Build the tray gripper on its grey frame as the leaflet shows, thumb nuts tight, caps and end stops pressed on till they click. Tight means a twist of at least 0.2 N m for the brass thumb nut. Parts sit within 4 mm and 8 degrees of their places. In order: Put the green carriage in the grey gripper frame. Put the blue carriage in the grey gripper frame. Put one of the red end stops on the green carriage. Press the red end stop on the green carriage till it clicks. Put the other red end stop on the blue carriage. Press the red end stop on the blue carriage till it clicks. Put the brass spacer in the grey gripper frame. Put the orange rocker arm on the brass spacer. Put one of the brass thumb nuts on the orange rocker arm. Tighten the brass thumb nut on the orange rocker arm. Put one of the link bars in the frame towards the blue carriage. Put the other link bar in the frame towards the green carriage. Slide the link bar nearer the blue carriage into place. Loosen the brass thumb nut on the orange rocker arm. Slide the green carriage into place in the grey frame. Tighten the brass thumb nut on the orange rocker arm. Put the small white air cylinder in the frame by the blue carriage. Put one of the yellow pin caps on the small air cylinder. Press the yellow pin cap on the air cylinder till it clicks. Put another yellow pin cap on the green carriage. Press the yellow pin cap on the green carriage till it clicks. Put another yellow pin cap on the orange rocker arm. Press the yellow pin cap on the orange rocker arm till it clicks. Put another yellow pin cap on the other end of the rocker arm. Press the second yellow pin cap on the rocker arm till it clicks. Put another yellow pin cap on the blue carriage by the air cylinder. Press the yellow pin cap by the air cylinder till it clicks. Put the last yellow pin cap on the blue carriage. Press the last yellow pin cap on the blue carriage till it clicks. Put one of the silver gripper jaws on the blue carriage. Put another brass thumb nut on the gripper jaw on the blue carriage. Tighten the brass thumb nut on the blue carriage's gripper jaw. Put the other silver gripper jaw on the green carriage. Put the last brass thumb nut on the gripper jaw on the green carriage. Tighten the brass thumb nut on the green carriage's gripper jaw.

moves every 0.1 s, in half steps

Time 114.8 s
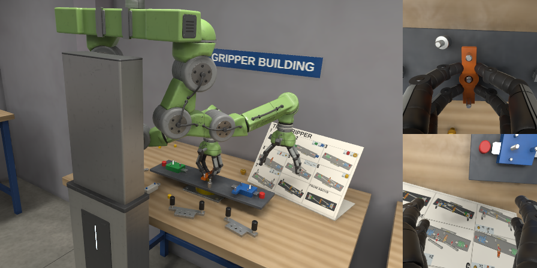C519 R584628552500600500411500545126t518426647i518574647m482574647r482426647e516578517 L512648566500600500415500553014t519514646i518483646m482484646r482514646e439608560

hold
L497502499
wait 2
Lt500491496i500515495m500514495r500487495
Lt500497499i500505499m500505499r500495499
Lt500501500i500499500m500499500r500501500
Lt500501500i500499500m500499500r500501500
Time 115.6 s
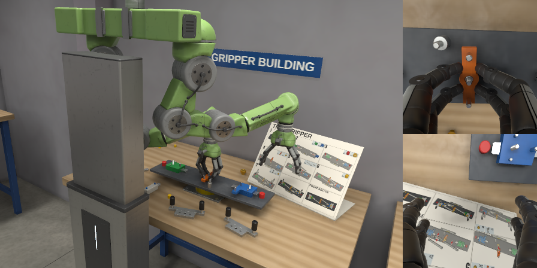C519 R583628552500600500411500545126t518426647i518574647m482574647r482426647e516578517 L512649566500600500415500553018t519515646i518482646m482482646r482516646e439608560

Lt500502500i500498500m500498500r500502500
Lt500502500i500498500m500498500r500502500
Lt500506500i500495500m500495500r500506500
Lt500506500
Li500498500m500497500
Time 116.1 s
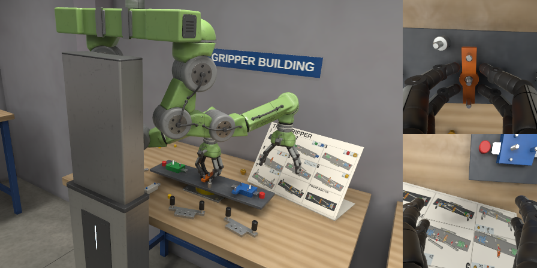C519 R584628552500600500411500545126t518426647i518574647m482574647r482426647e516578517 L512649566500600500415500553029t519522646i518477646m482477646r482521646e439608560

hold
Lt500501500r500501500
Lr500501500
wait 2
R486478508500498500500t500505500i500495500m500495500r500505500 L496472500
R474462520500496500500t500511500i500489500m500489500r500511500 L495444504502496499500
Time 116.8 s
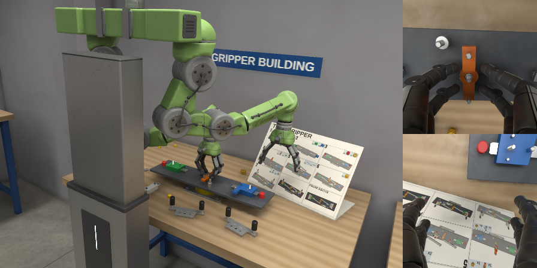C519 R582625553500600500410500544126t518429647i518571647m482571647r482429647e515578517 L512645566500600500415500552030t519523646i518477646m482477646r482523647e439608560

R454470535500490500500t500511500i500489500m500489500r500511500 L486426519500484500500
R438488548500484500500t500510499i500489499m500489499r500511499 L472420538500472500500
R430496556500482500500t500507500i500489500m500489500r500511500e482548510 L459434563500466500500e471432514
R428498556500482500500t500505500i500489500m500489500r500511500 L447454581500464500500
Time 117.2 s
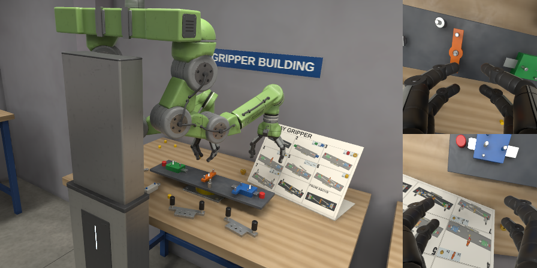C519 R569623563501600500406501534098t518442647i518556647m482556647r482444647e511581518 L506630576501600500406501534030t519523646i518477646m482477646r482523647e436597562

R431498557501482502500t500505500i500488500m500488500r500512500 L445476591500464500500
R430500556501482502500t500506500i500489500m500489500r500511500 L444490593501464502500
R432498555501484502500t500508500i500489500m500489500r500511500 L444496593501464502500
R432500555501482502500t500508500i500488500m500488500r500512500 L441498592501464502500
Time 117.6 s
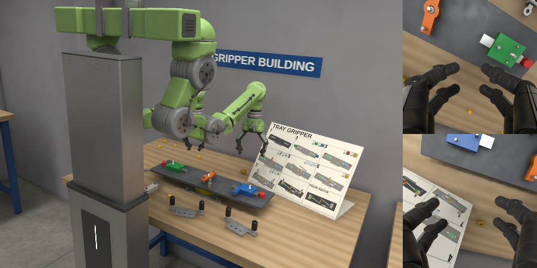C519 R555623576500600499402501521077t518450647i518543647m482543647r482457647e507583520 L494628596501600499400501507030t519523646i518477646m482477646r482523647e429594566

R434500558501482502500t500509500i500488500m500488500r500512500 L439500591501464502500
R437498561500482500500t500509500i500488500m500488500r500512500 L436500590501464502500
R444498567502482499500t500509500i500488500m500488500r500512500 L433502587503464501500
R454500571503482501500t500510500i500488500m500488500r500512500 L429502584503466501500
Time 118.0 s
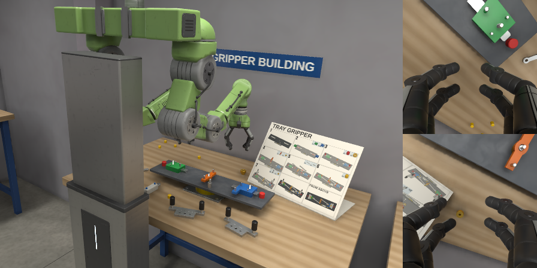C519 R542623590501600500400501508052t518461647i518528647m482528647r482472647e506583525 L481628616501600500402501481030t519523646i518477646m482477646r482523647e426594570

R480498576501482502500t500512500i500494500m500494500r500506500 L423500580501466502500
R510498576501482502500t500512500i500495500m500495500r500505500e526482563 L421500575501464502500
R541500567503482501500t500512500 L417500572503464501500
R561506552502482499500t500505498i500488497m500488497r500512497 L416500568503464501500
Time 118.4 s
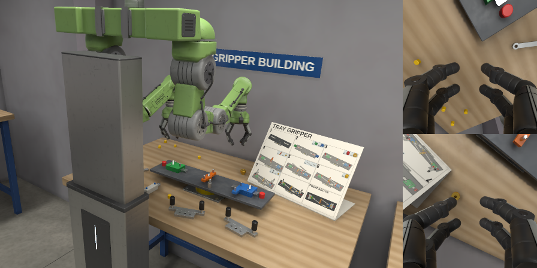C519 R546623606500600499400500494030t518476647i518522647m482522647r482478647e511580538 L464628632501600500410500456030t519523646i518477646m482477646r482523647e422594573

R560528540504484498500t500502500i500499500m500499500r500501500 L411498561501464502500
R549552529504484498500t500503499i500496499m500496499r500504499 L408498559501464502500
R530572514504482498500t500512497i500488495m500488495r500512495 L406498555501464502500
R512580503504482498500t500501501i500503501m500503501r500497501 L404500551501464502500
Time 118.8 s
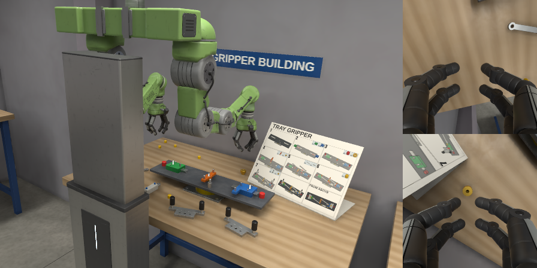C519 R554636612500600499402499481013t518483644i518512644m482512644r482488644e517583545 L444628645501600499425500433030t519523646i518477646m482477646r482523647e419593577

R503584497502490499500t500499502 L403500548503464501500
R502584495t500495502 L401498544503466501500
R502570495r500496501 L403498543501466502500
R503550497 L412498537501468502500
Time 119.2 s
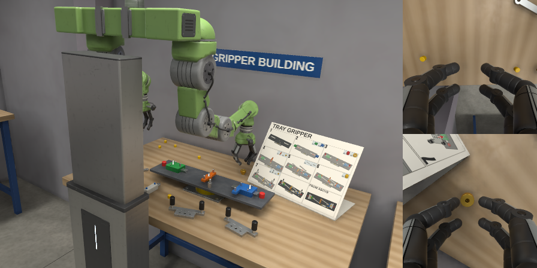C519 R554652612500600499402499478026t518479647i518521647m482521647r482479647e517589545 L423628655501600500445500416030t519523646i518477646m482477646r482523647e414593583

R503526497 L429500528501476502500
L451498518501484502500
R500500496502500499500 L475498508501490502500
hold
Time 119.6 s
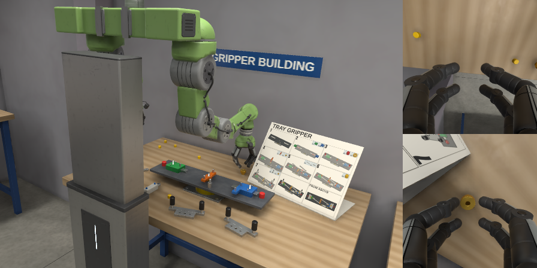C519 R555654611500600500402500478026t518479647i518521647m482521647r482479647e516591544 L414628659500600500455500411030t519523646i518477646m482477646r482523647e412593587

hold
hold
hold
hold
R501498497 L501498497
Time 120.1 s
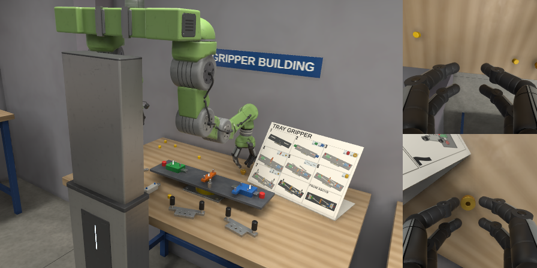C519 R555654611500600500402500478026t518479647i518521647m482521647r482479647e516591544 L414628659500600500455500411030t519523646i518477646m482477646r482523647e412594587

R503498497
hold
hold
hold
R502520495
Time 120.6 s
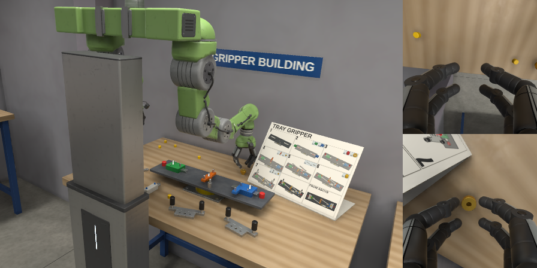C519 R555654611500600500402500478026t518479647i518521647m482521647r482479647e517591544 L415628659500600500455500411030t519523646i518477646m482477646r482523647e412594587

R502540495 L501498497
R501540497
R502526499
R501514497
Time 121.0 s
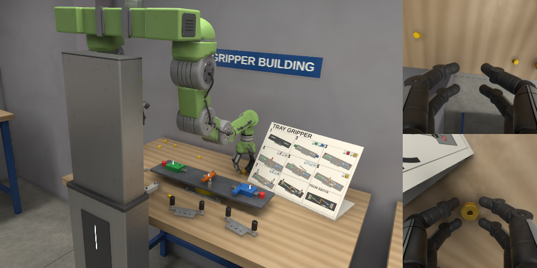C519 R556662611500600500402500478027t518479647i518521647m482521647r482479647e517593545 L415628659500600500455500411030t519523646i518477646m482477646r482523647e412593587

R498504496
hold
hold
Rt500503500i500496500m500496500r500503500
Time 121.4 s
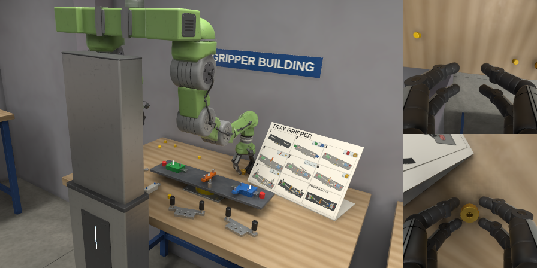C519 R556663611500600500402500478027t518479647i518521647m482521647r482479647e517593544 L415628659500600500455500411030t519523646i518477646m482477646r482523647e412593587

Rt500505500i500494500m500494500r500506500
Rt500505500
Rt500505500i500494500m500494500r500506500
Rt500505500i500494500m500494500r500506500
